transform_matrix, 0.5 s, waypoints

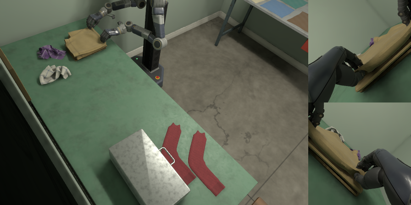R 426 -197 855, 64 5 -76, 74 23 64, 2, tips 18 44 122, 21 61 126, 3 60 125, -12 54 122, -27 56 109. L 432 -5 856, 65 -9 -76, -72 25 -65, 2, tips 17 -45 122, 22 -62 126, 4 -61 125, -13 -57 122, -27 -57 109. Base. Camera 1161 1292 2041, -44 -39 -80, -75 65 10
right matrix: -0.213 0.735 0.643 0.426 0.971 0.233 0.054 -0.197 -0.110 0.636 -0.764 0.855; gripper: 0.002; thumb: 0.018 0.044 0.122; index: 0.021 0.061 0.126; middle: 0.003 0.060 0.125; ring: -0.012 0.054 0.122; little: -0.027 0.056 0.109
left matrix: -0.245 -0.720 0.649 0.432 -0.964 0.251 -0.086 -0.005 -0.101 -0.647 -0.756 0.856; gripper: 0.002; thumb: 0.017 -0.045 0.122; index: 0.022 -0.062 0.126; middle: 0.004 -0.061 0.125; ring: -0.013 -0.057 0.122; little: -0.027 -0.057 0.109
base: 0.000 0.000 0.000

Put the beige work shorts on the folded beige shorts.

right matrix: -0.212 0.736 0.643 0.426 0.971 0.233 0.054 -0.197 -0.110 0.636 -0.764 0.854; gripper: 0.034; thumb: 0.015 0.022 0.124; index: 0.021 0.071 0.125; middle: 0.004 0.069 0.125; ring: -0.012 0.070 0.121; little: -0.027 0.072 0.109
left matrix: -0.246 -0.722 0.647 0.432 -0.964 0.253 -0.084 -0.005 -0.103 -0.644 -0.758 0.856; gripper: 0.034; thumb: 0.015 -0.022 0.125; index: 0.021 -0.071 0.125; middle: 0.004 -0.069 0.125; ring: -0.013 -0.070 0.121; little: -0.027 -0.072 0.109
